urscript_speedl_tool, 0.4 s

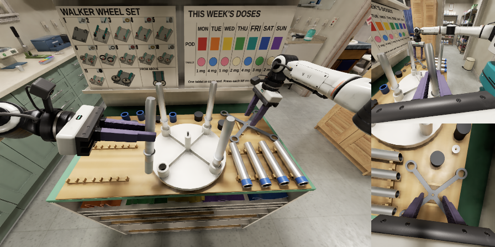R 317 428 480, -12 99 0, -4 0 100, 60. L -92 257 232, 92 35 20, 27 -17 -95, 24. Base. Head -3 44. Camera 492, 0 69 72, 100 0 0

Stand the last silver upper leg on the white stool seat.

speedl(in_tool([0.000, 0.000, 0.000, 0.00, 0.00, 0.00]), a=5) # right
rq_move(135) # right
speedl(in_tool([0.009, 0.028, 0.018, -0.30, 0.39, 0.41]), a=5) # left
rq_move(255) # left
set_base([0.000, 0.000, 0.000])
set_head([0.00, 0.00])
